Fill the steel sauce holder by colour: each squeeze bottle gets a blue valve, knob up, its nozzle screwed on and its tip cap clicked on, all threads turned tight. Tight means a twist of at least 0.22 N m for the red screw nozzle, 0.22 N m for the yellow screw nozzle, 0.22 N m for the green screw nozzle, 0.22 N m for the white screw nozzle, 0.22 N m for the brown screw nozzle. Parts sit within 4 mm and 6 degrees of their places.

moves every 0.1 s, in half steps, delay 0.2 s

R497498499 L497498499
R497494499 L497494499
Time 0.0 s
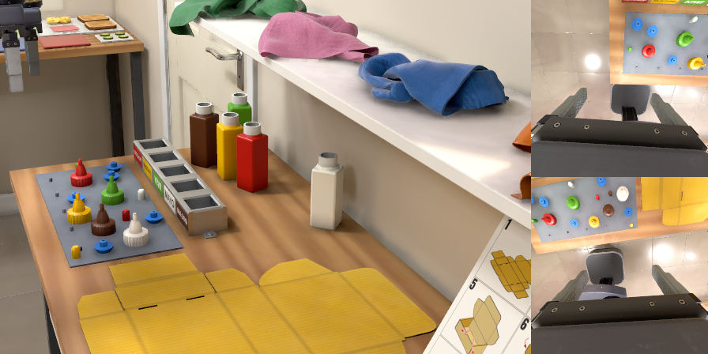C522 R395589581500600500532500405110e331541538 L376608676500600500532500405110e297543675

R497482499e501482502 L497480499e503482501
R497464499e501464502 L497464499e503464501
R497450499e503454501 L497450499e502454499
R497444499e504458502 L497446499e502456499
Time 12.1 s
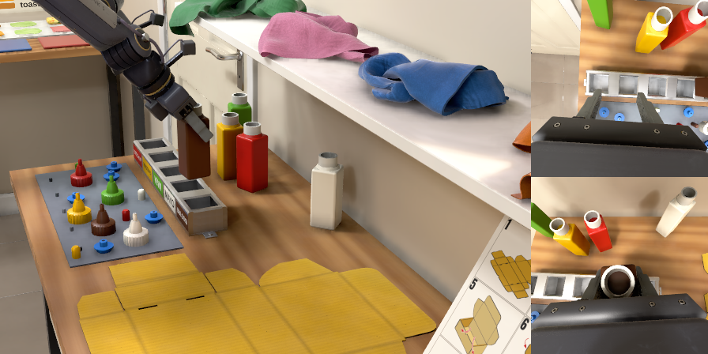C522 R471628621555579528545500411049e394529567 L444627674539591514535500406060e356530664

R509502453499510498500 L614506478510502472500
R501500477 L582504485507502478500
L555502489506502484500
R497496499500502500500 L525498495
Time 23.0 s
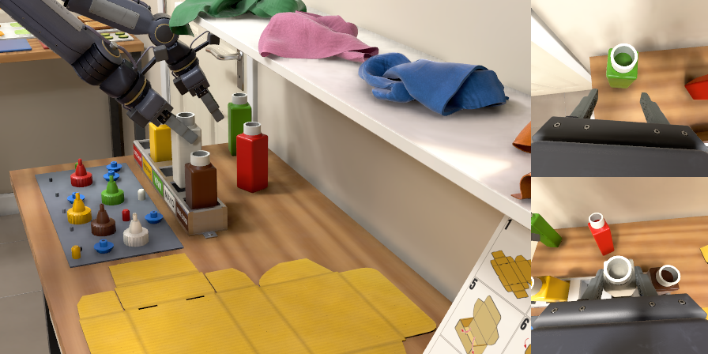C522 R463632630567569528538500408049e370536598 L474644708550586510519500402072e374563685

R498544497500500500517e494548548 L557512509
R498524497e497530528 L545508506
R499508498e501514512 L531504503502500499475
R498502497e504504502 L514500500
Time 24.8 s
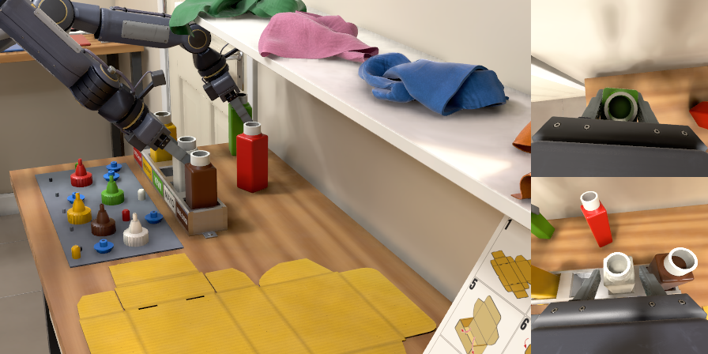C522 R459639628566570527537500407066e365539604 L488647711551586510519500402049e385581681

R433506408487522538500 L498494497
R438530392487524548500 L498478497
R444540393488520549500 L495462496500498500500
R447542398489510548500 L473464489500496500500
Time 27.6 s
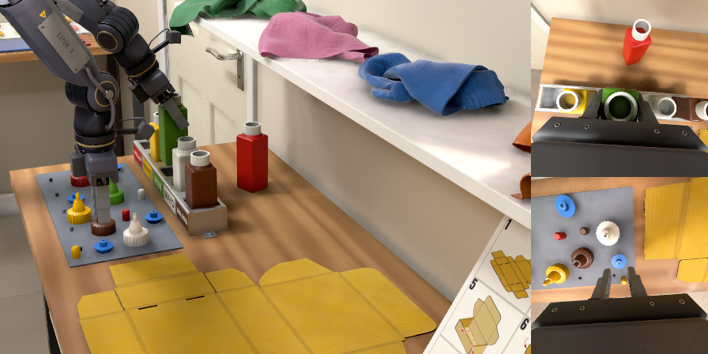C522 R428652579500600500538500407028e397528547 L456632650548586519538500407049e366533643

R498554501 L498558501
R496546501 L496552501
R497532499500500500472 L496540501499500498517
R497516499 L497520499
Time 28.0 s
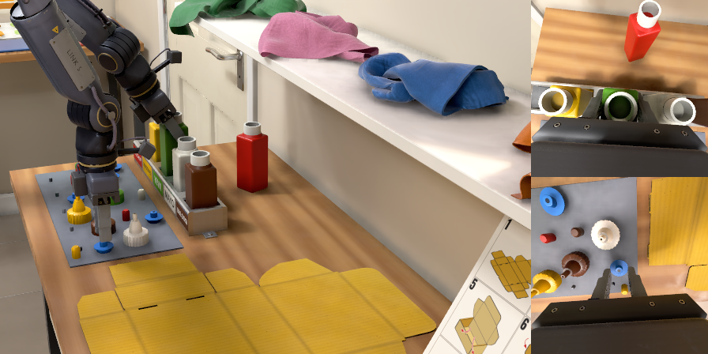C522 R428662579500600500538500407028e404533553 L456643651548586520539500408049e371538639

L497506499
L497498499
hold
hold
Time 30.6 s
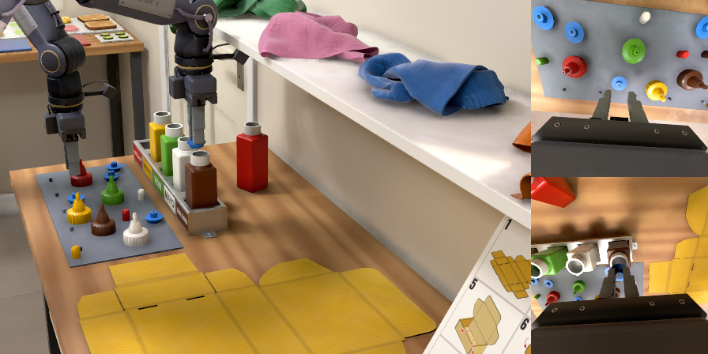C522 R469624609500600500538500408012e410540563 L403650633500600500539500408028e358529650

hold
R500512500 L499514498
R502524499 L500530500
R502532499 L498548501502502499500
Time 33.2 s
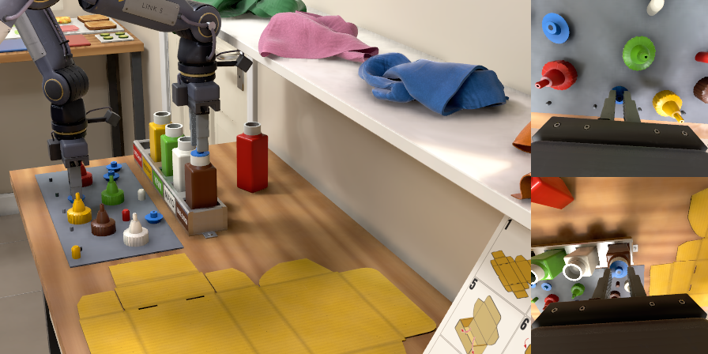C522 R468625609500600500538500407026e409539562 L403663633500600500538500407012e367535647

R417530506 L521408505
R431576506 L551404514
R455598504 L579412524
R471602503 L595422530
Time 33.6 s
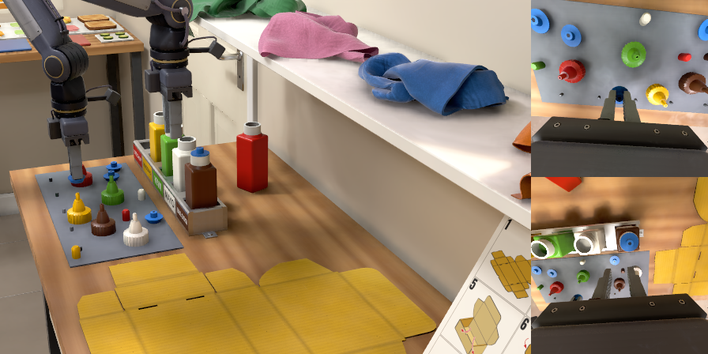C522 R453626610500600500538500408026e403533561 L407647634501600500538500407012e358528652

R477588501 L599428532
R483564500 L602436532
R487544499 L607446533
R493520500 L603466534
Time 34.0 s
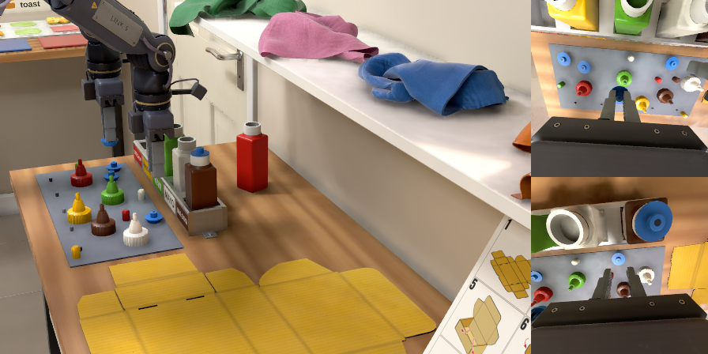C522 R447647611500600500538500408026e407538566 L430629641500600500538500407012e362532654

L595480532
R497498499 L573490525
L548496518
L523498509
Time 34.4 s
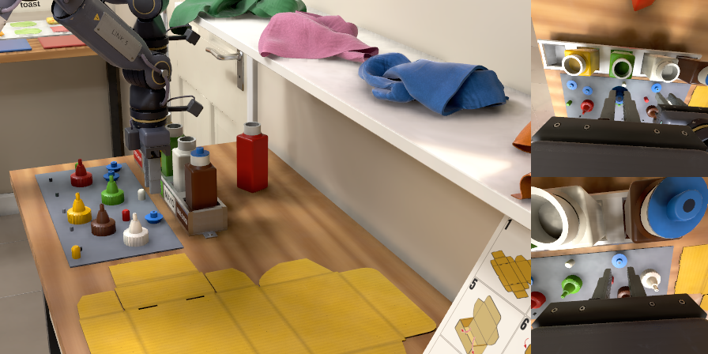C522 R446650611500600500538500407026e407539567 L448624647500600500538500407012e374542654

L507498503
hold
hold
hold
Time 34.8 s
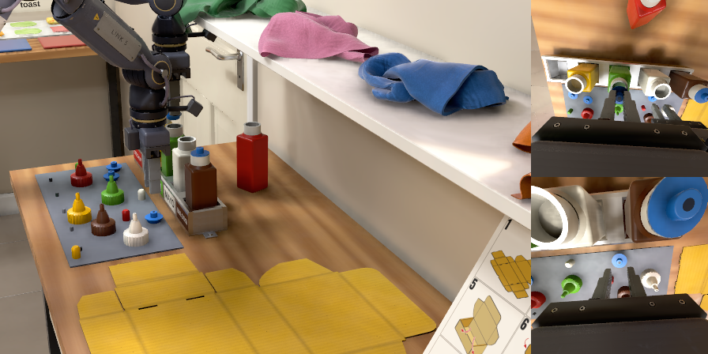C522 R446650611500600500538500408026e407539567 L453624649500600500538500407012e376545653

hold
hold
R498498501
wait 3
R499514498 L497512499
R499532498 L496524501498500501500
R499548498 L497532502
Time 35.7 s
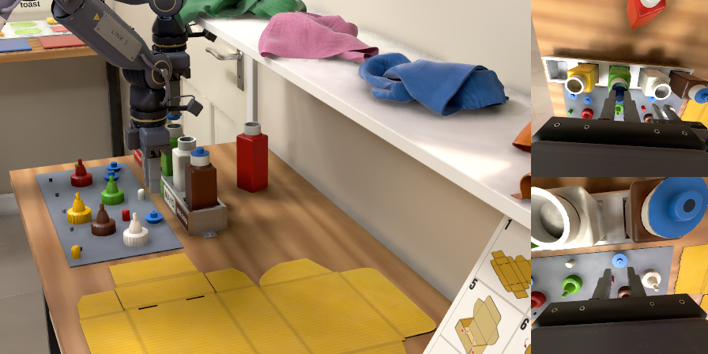C522 R446651611500600500538500408026e408539567 L453625649501600500538500407012e377545653

R497554499 L498530501
R497548499 L497528499
R497536499502500499474 L497526499500500500514
R500518500 L497526499
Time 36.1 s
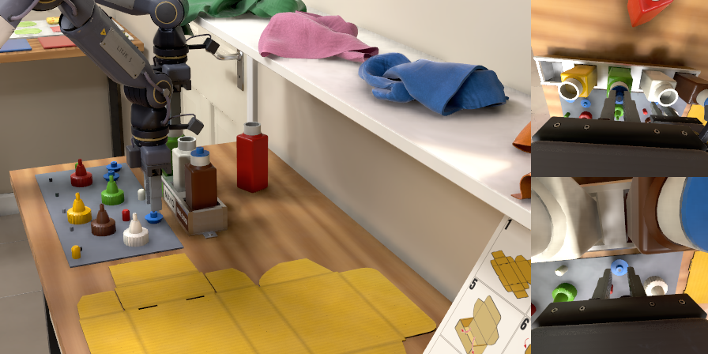C522 R446661611500600500538500408026e411544571 L452630649500600499538499407012e378546654

R500506500500500500500
hold
hold
hold
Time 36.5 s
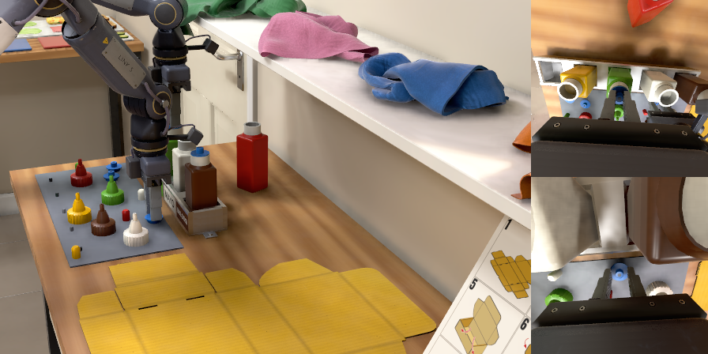C522 R446664611500600500538500407015e413546572 L453630649501600499538499407023e378547654

L495522506
R498498501 L495510506
L495498506
L495496506
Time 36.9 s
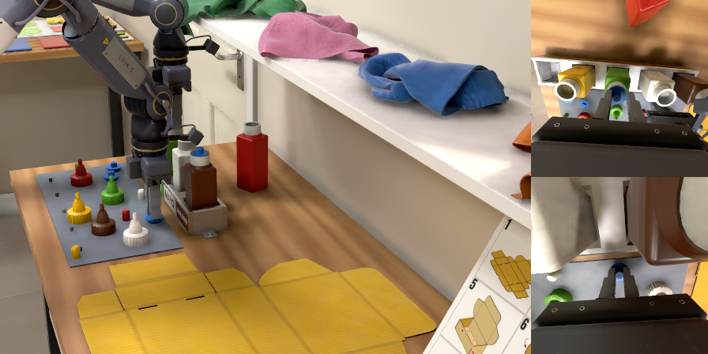C522 R446664611500600500538500407012e413546572 L453631648500600499538499407025e378547654

hold
hold
L496494498
L496478498
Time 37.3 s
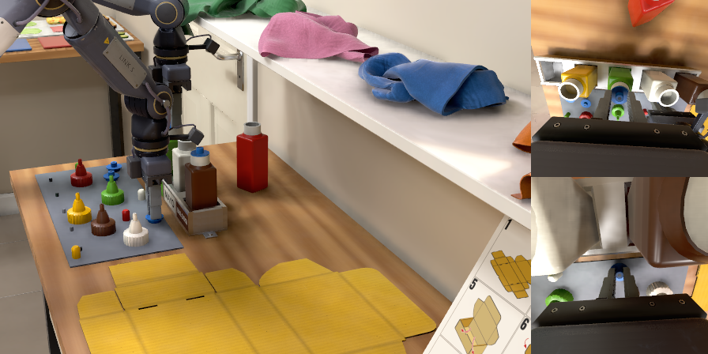C522 R446664611500600500538500408012e412546572 L452630649500600499538500407026e378547654

R497496499 L488464501502500499503
R497482499 L457466505
R497464499 L422482510
R497440499 L403512520
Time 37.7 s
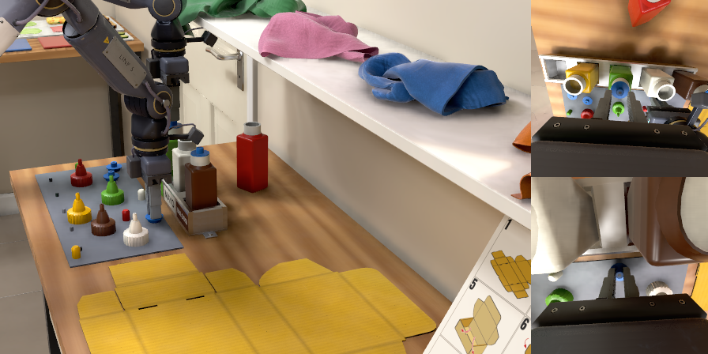C522 R446662611500600500538500407012e412545571 L449625650500600500538500407029e374542655

R501418502 L402542530
R505402507 L411566536
R508392512 L421580540
R513390515 L432580539
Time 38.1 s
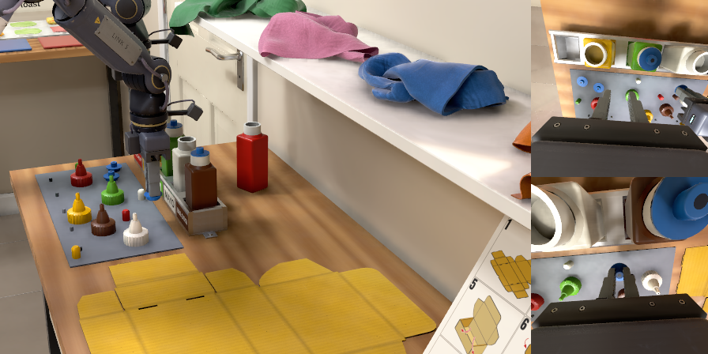C522 R447644612500600500538500408012e406538566 L427635656500600500538500407029e362533660

R516392520 L442570535
R526404535 L456552525
R538428549 L472534516
R545472556 L486518507
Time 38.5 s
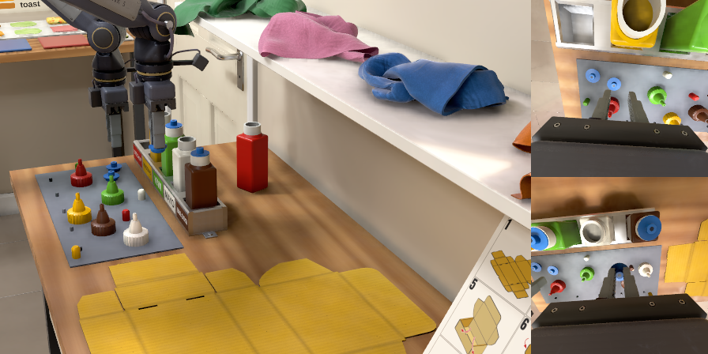C522 R450624616500600500538500408012e402533564 L417647662500600500538500407029e361534665

R545510556
R535526541
R524522528 L499496498
R509512513
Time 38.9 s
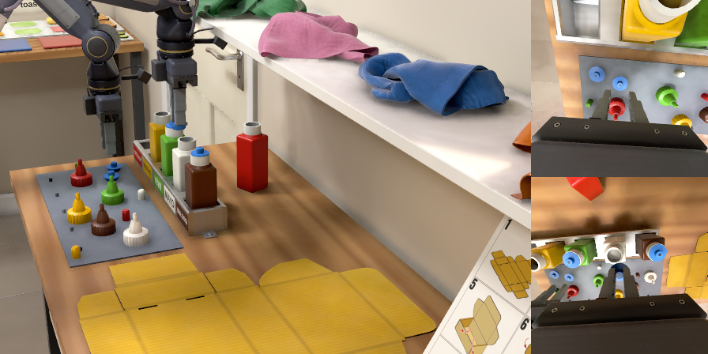C522 R460623627499600500538500407012e407541573 L416650664500600500538500407029e361534665

hold
hold
hold
L499514498
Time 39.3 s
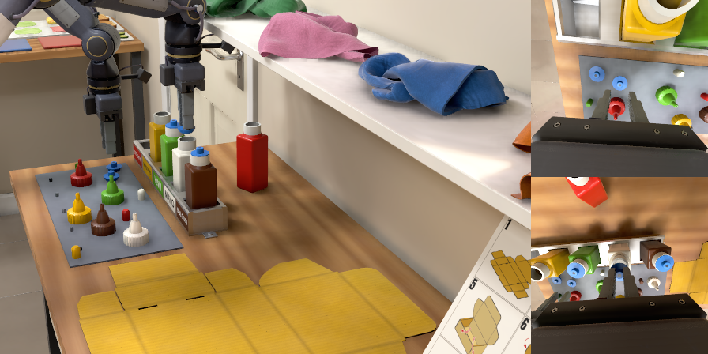C522 R461624629500600500538500408012e408543575 L415650664500600500538500407029e361534665

L499532498
L499548498
R499502498 L500556500
R499512498 L500550500500498500500
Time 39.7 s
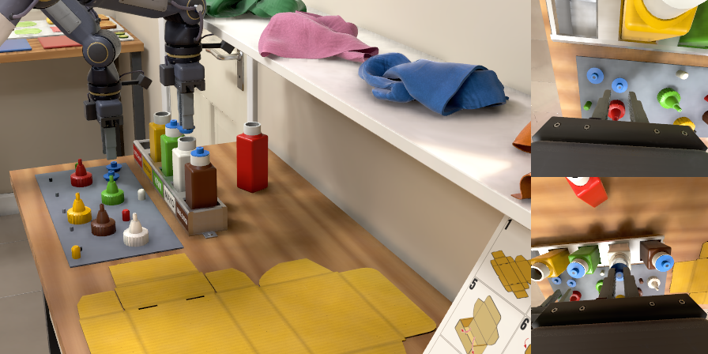C522 R461624629500600500538500408012e408543575 L416657663500600500538500407029e364537665

R499522498 L499536498500498500471
R498530497 L499518498
R498532497
R499530498
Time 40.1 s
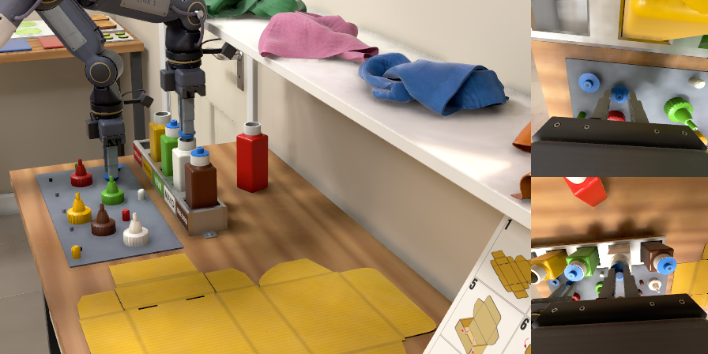C522 R461629629500600500538500408012e409545576 L416664663500600500538500408022e370542665

R499532498500500500514
R499530498498500501500
hold
R498528497
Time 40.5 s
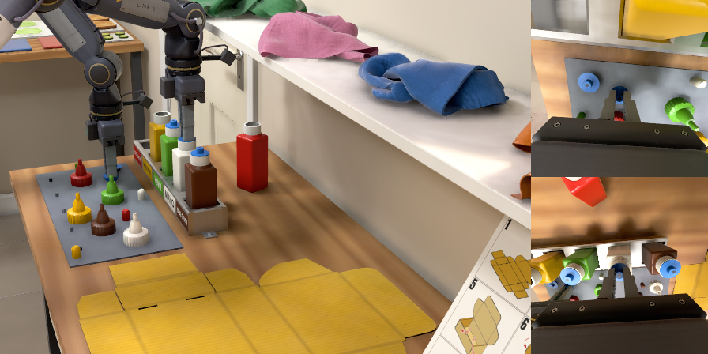C522 R461630630501600501538500408018e410545576 L416664663500600500538500408012e370542665

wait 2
R500524493
R500512493
R500500493
R500498493
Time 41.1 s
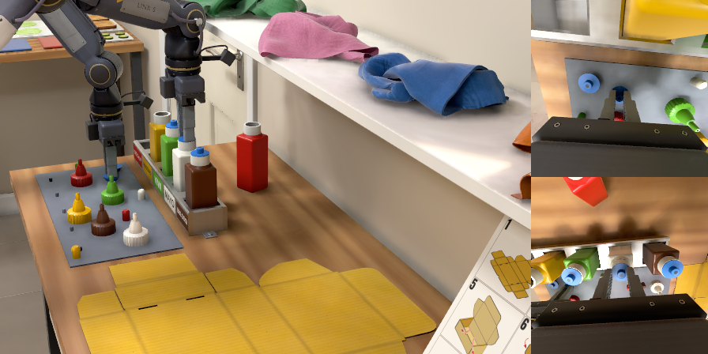C522 R461630630500600500538500408025e410546576 L416664664500600500538500408012e370542666

L499496498
L499480498
R498496497 L499458498
R496482498 L502428499
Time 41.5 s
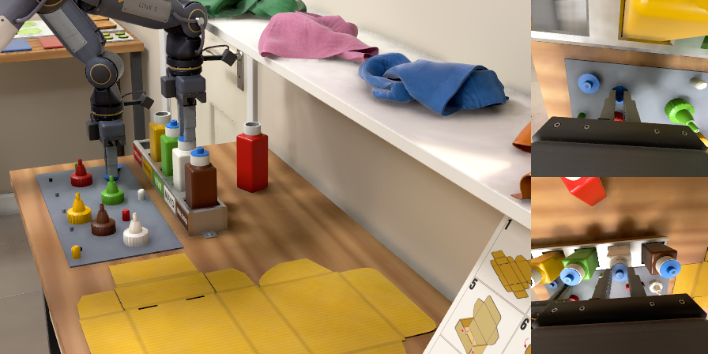C522 R461630629500600500538500408026e410545576 L416663664500600500538500408012e369541665

R490470500500498500534 L506408498
R465488505500490500500 L523392499
R435520508500484500500 L539390497
R414544512500478500500 L560396503
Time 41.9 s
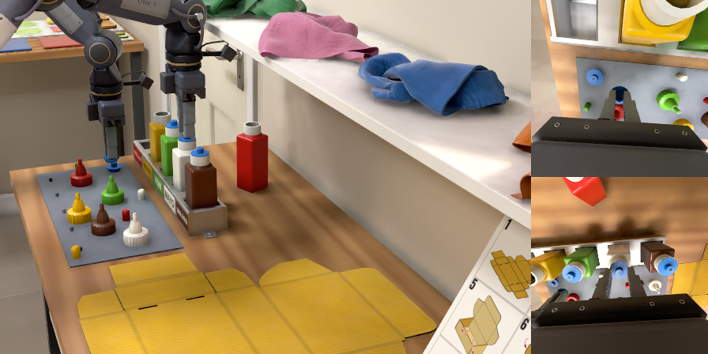C522 R458627629500600500541500409034e408543575 L418645664500600500539500408012e360533665

R407554513500476500500 L574412513
R402560513500476500500 L586440519
R402562513500476500500 L586466524
R411556512500478500500 L568488519
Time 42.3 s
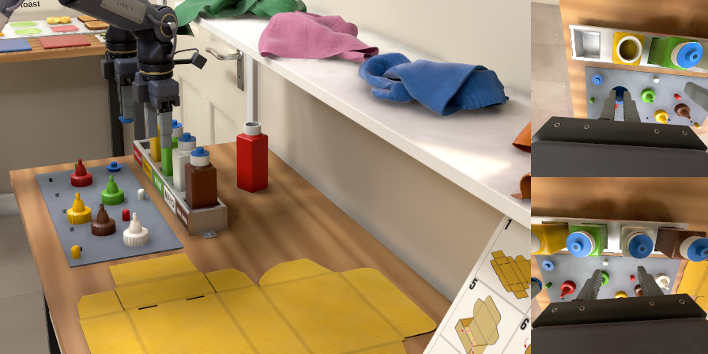C522 R442636632500600499553500415060e403539576 L431627665500600500538500408012e362534663

R425546510500482500500 L543498514
R441532506500488500500 L520500508
R463520503500492500500
R481510501
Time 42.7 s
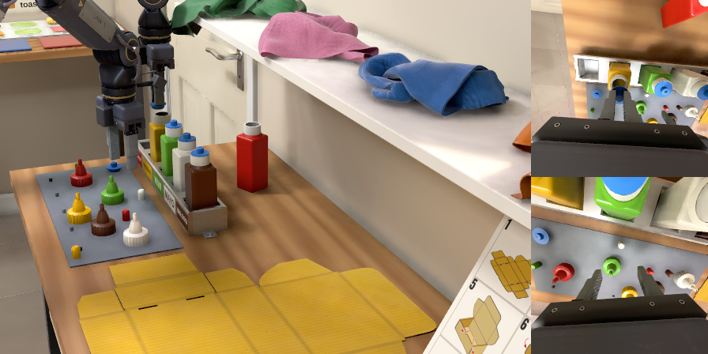C522 R424648635500600499566499425060e399538580 L444625669500600500538500408012e369541663

R492504498501498502500 L499500498
hold
hold
hold
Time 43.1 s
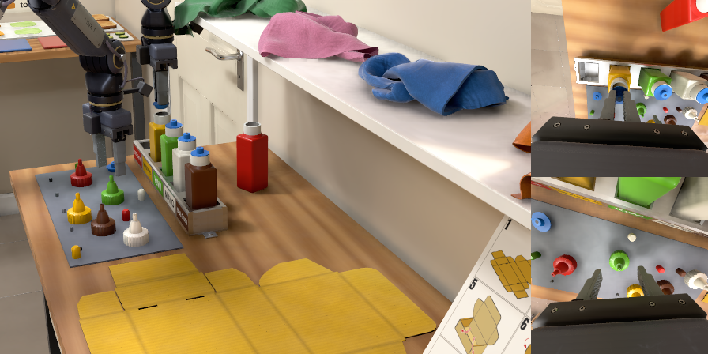C522 R421650635500600500567500426060e399539581 L444625669500600500538500408012e370541663

hold
R500516500 L497510499500502500500
R500534500 L497522499
R500554500 L497530499
R499564498 L497530499
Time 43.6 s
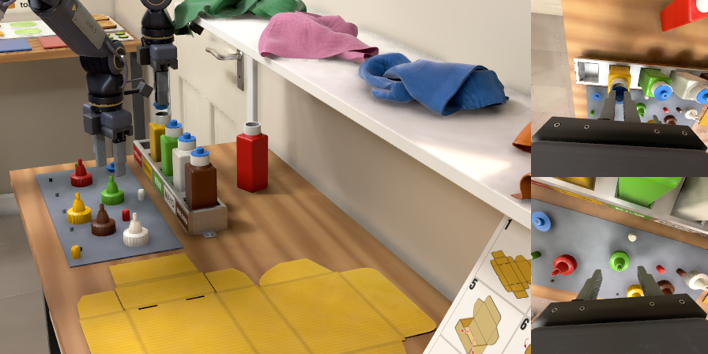C522 R422653635500600500567500426060e400540582 L444627669500600500538500407012e370542664

R499558498501500497500 L499528498
R499540498501500497460 L497530499500500500514
R500520500500500500460 L497528499
R500506500500500500460
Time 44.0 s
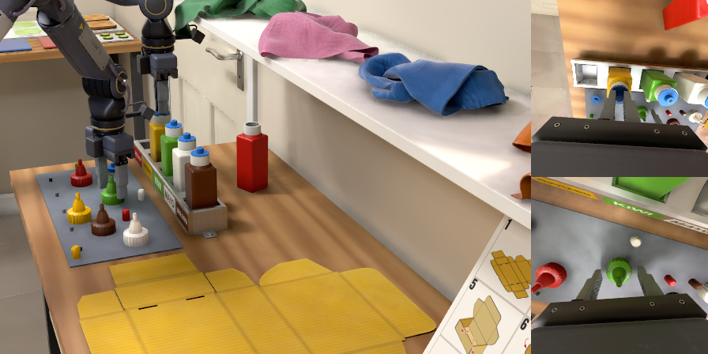C522 R422664635501600500567499426060e403546588 L444630669500600500538500407012e371542664

hold
R500498500500500500460 L496524501
R500498500500500500490
R498498501500500500490 L493522505
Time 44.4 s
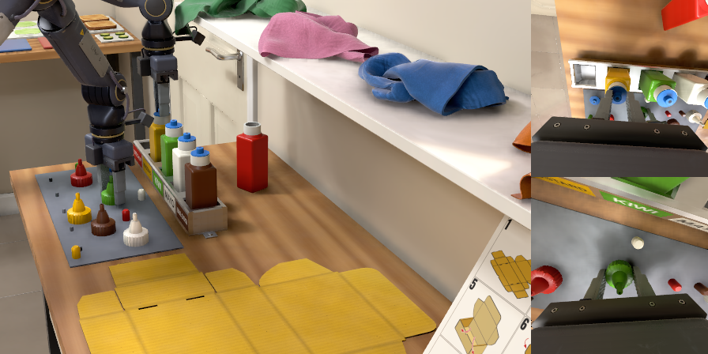C522 R422666635501600500567499426044e403547588 L444631669501600500537500407025e371543664

R498498501500500500490 L493510505
L493498505
L493496505
L495496503
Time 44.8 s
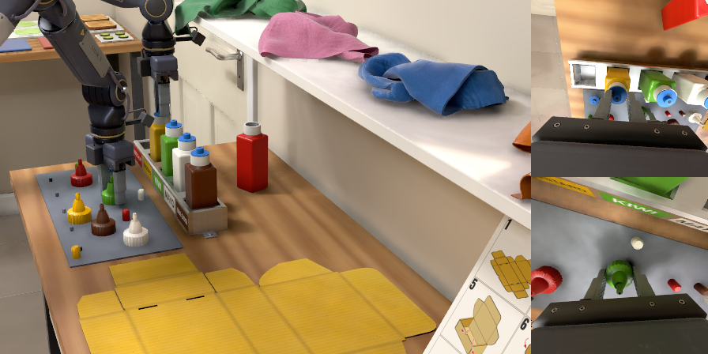C522 R422666635500600500567500426043e403547588 L444630669500600500537500407026e371543664

L497496499
L498494497
L498476497500506500500
R499496498 L496460501500514500540
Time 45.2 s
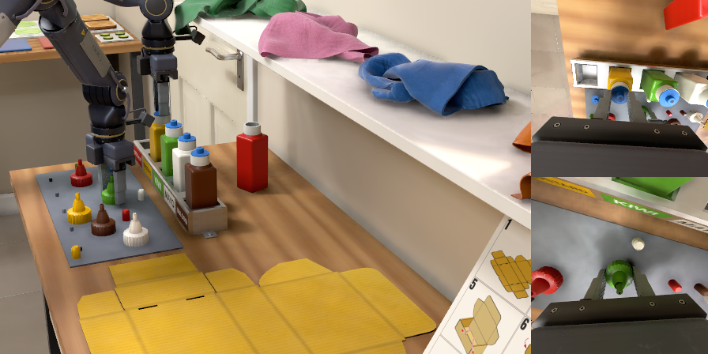C522 R422666635500600500567500426043e403547588 L444630670500600500538500407026e371542664

R499482498500498500500 L494464509498534494540
R499464498500496500500 L498482518497552485540
R500438500500490500500 L523506530497560468540
R501416502500482500500 L554526536496558452540
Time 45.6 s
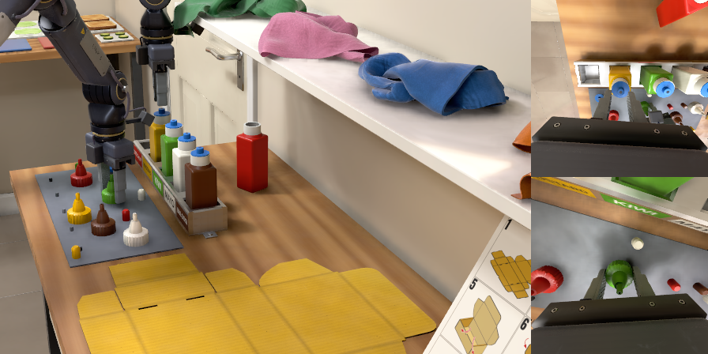C522 R422663635500600500568500427043e402545587 L443624671503600499521498402026e366540667

R513398508500464500500 L575536536492554442529
R523392513500446500500 L586540526490552439500
R538394520500430500500 L596542502487554441500
R547404523500422500500 L598540474484556448500
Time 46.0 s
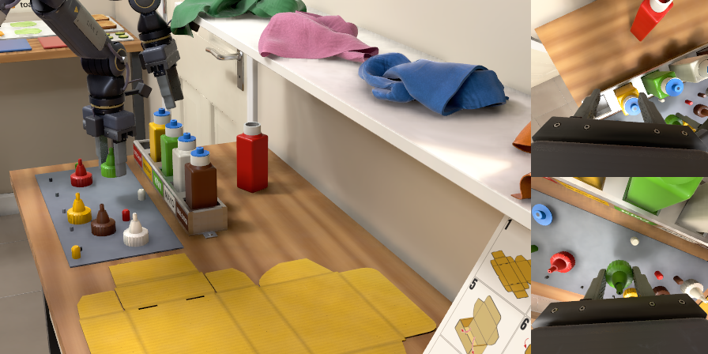C522 R425642637501600500585500447043e401538577 L458631678538591485473495404072e363546682

R569422530498414501500 L596538452484554458500
R582448536498414501500 L582532439484546470500
R590472536500420500500 L562524441488534479500
R580492533502436499500 L538516460492522488500
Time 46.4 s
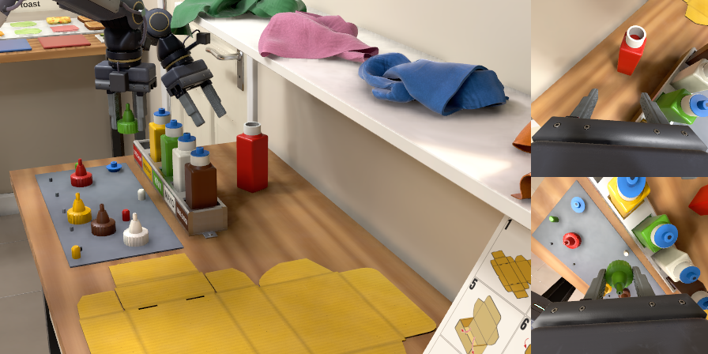C522 R436626642500600500600500496043e407542576 L475638672552576461441499419072e372570693

R560500524501452497500 L516504477
R536502514499470498500 L503500491
R519500506500484500500 L498498497499500498500
hold
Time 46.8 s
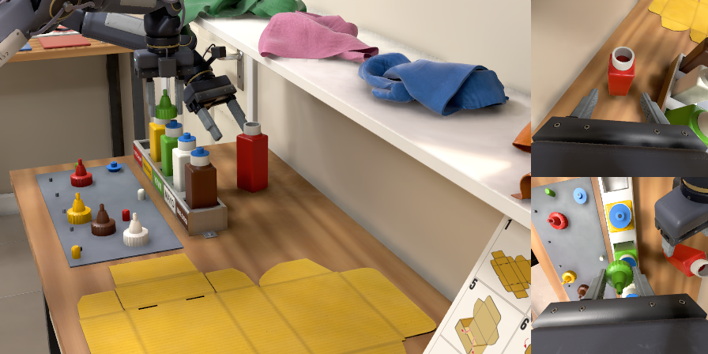C522 R452624649500600499592500539043e412552582 L482641665551570450431499428072e376578692

R499500498502500499500
hold
hold
hold
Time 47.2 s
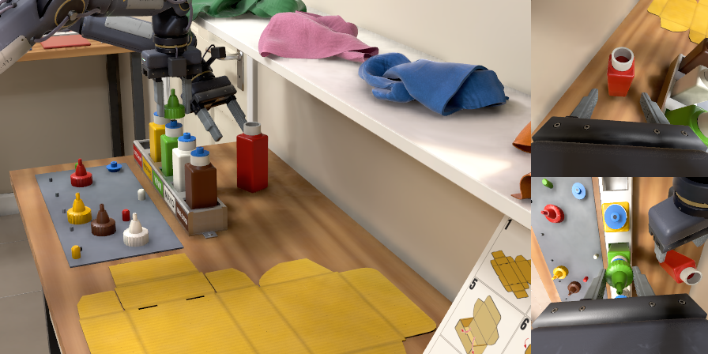C522 R452625650500600500591500541043e413553582 L482641665552569449431499428072e376578692

hold
R499506498500476500500 L513502484
R499512496500448500500 L531508467502500499500
R501516494500418500500 L547516449
R499514496500398500500 L554520444
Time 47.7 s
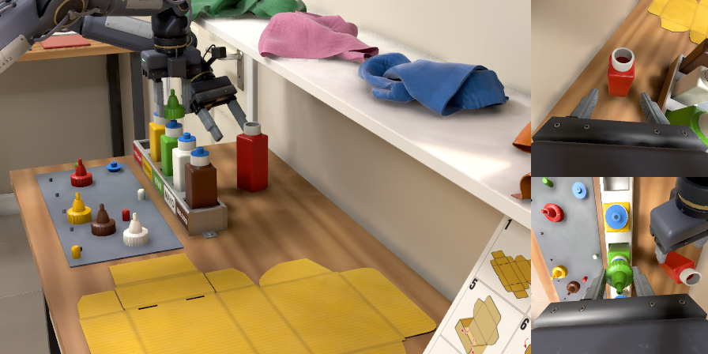C522 R452625650500600500586500552043e414554582 L484641664552569449431499428072e379580689

R499510498500388500500 L547516451
R497506499500388500500 L533510463502498499474
R497504499500412500500 L515504480
R496504498500440500500 L504500492
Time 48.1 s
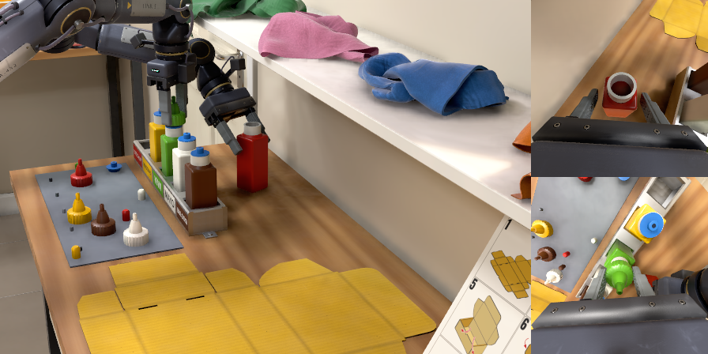C522 R453628649500600500528500596043e417557581 L495645653552569450430500428072e388588678

R497506499500492500500e507512500 L498498501500500500500
R499508498500540500500e503508505 L497498499
R499510498500580500500e497502507
R498510497500606500500
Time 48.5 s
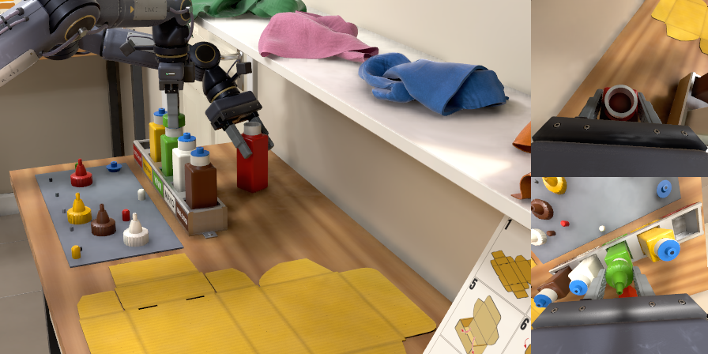C522 R453630649500600500502500600043e418558580 L496646652552570450431500428049e389589676

R498508497500620500500
R499506498500622500500
R498508497500622500500
R498508497500620500500
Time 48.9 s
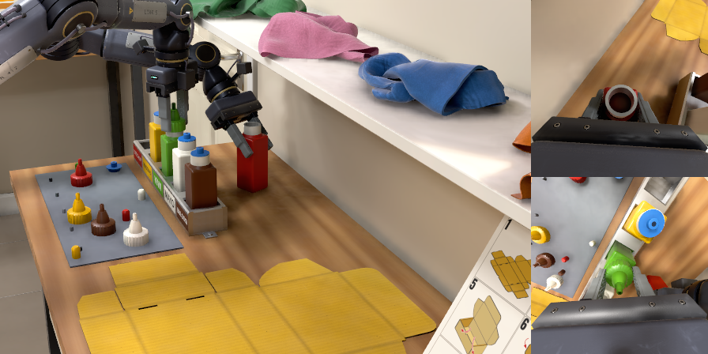C522 R453632649500600500578500562043e415556582 L496646652552570450431500428049e389589676

R498508497500624500500
R498508497500620500500 L497494499
R498508497500620500500 L497480499
R498508497500624500500 L495464503500498500500
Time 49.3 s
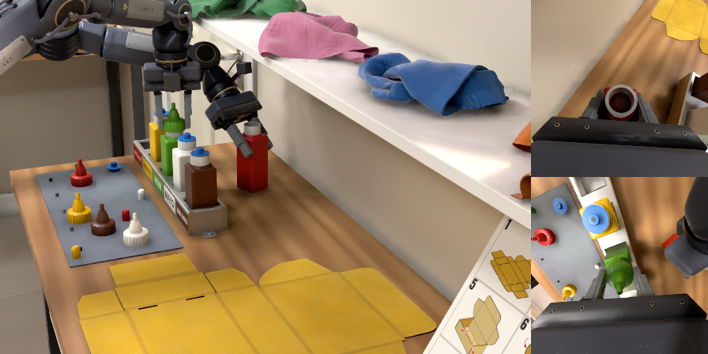C522 R453632649500600500598500481043e412553585 L496646652552570450431500428049e389589676

R498508497500624500500 L477468523500494500500
R498508497500620500500 L454486550500488500500
R497508499500622500500 L438506576500480500500
R497508499500622500500 L432514585500474500500
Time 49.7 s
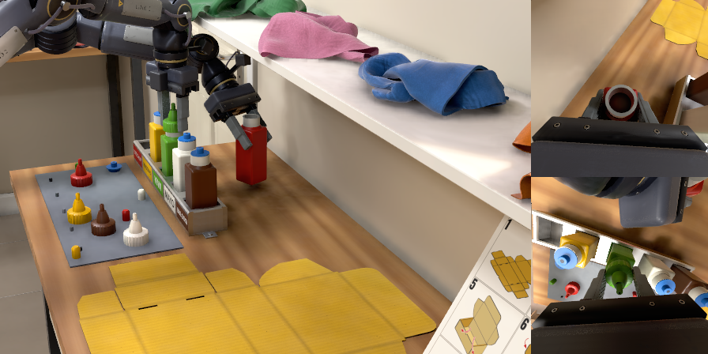C522 R453632649500600500546500411043e408552588 L492641657554570453434500425049e384581683

R499508498500622500500 L434506595500460500500
R499508498500620500500 L442488600500446500500
R498508497500620500500 L450466601500430500500
R499508498500618500500e488504515 L457450600501420502500
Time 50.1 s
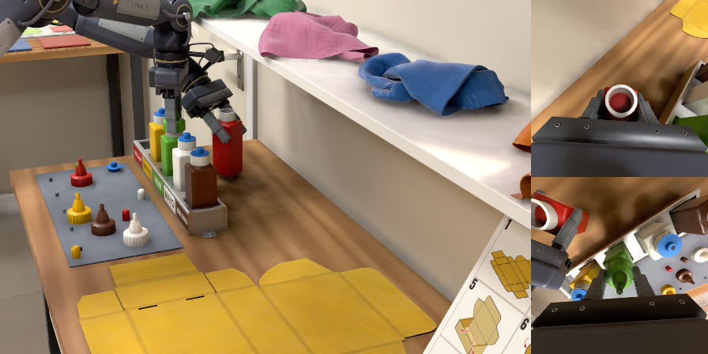C522 R453632649500600500460499408043e404551592 L479643677566569470459500409049e369568695

R499508498499608498500e490504514 L454442582500424500500e485388414
R498508497499600498500e488506515 L446444563502430499500e492402396
R499508498499600498500e485506517 L430454543502442499500e494414385
R499508498499610498500 L411462512502456499500e483420383
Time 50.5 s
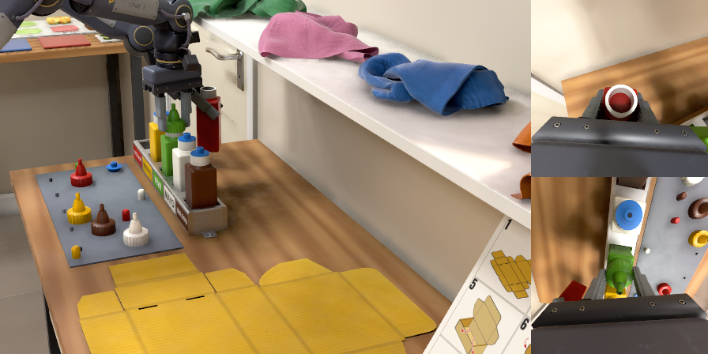C522 R453632649500600500410500456043e401551594 L470634694572570504506500400049e364545680

R499508498499604498500 L400476488500470500500
R499508498499588498500 L402488473500482500500
R499508498500560500500 L421496469501490502500
R499508498500526500500 L446498474e485480460
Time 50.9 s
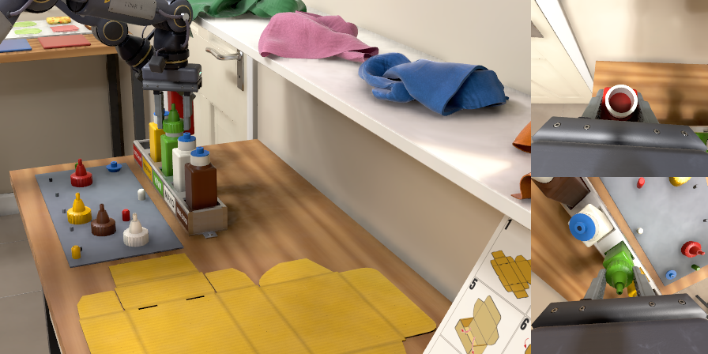C522 R453632650500600500404500529043e398551598 L451628696568569525535499406049e358531661

L470498481501498502500e492488474
R499508498499500498500 L488498489e498496489
Le502500496
hold
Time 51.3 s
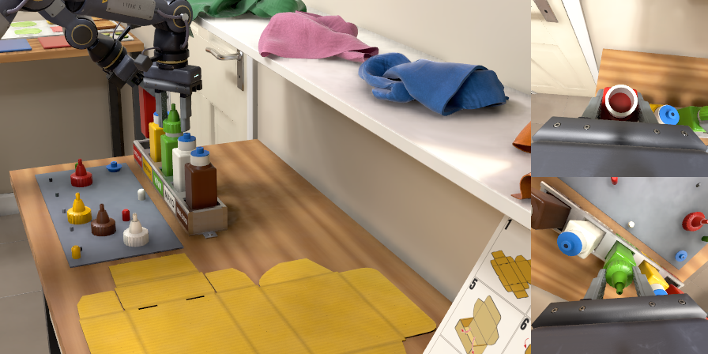C522 R453632650500600500411500546043e398551598 L441628692567569528538500408049e355527656

L499498498
hold
R498508497500500500512 L499506498
R498506497 L499522498500502500500
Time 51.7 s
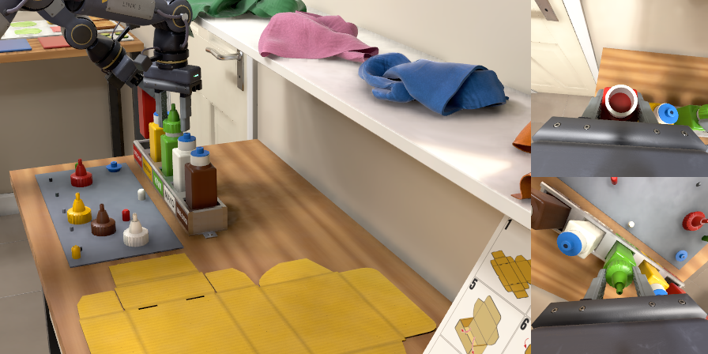C522 R453632650500600500412500547043e397551598 L441628692566569528538500408049e355527656

L498540497
R499506498 L496554498
R499500498500486500500 L498556497
R498496497500464500500 L497548499
